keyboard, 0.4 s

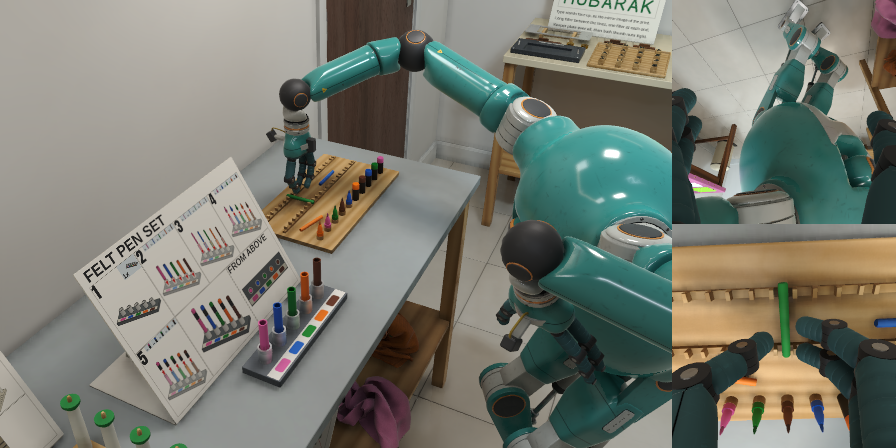R -91 824 1389, 1 100 0, 44 -1 90, 17, tips 0 -17 145, 12 17 146, -12 17 146. L 304 677 694, 31 91 28, -68 1 73, 126, tips 0 75 145, 12 -74 147, -12 -74 147. Base. Camera 888, 0 56 83, 100 0 0

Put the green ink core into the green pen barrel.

R> d1 f33 x4 thumb 0 4 0 index 0 -6 0 middle 0 -6 0
